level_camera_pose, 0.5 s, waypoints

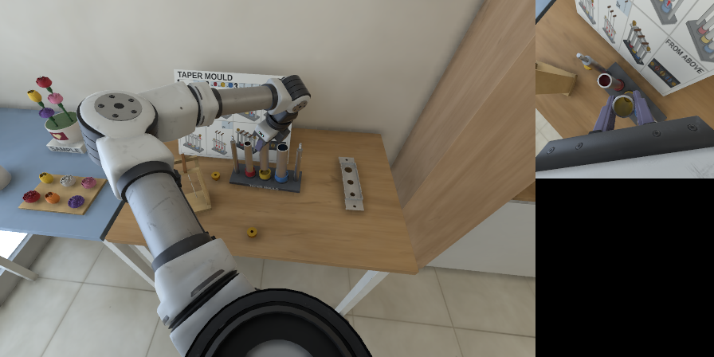R -14 513 570, -32 91 27, 64 0 77, 30. Base. Head 6 50. Camera 1458, 0 77 64, 100 0 0
R497628393468591527564500577030 B500500500 E500500

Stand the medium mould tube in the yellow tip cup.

R497632393468591527564500577026 E499500
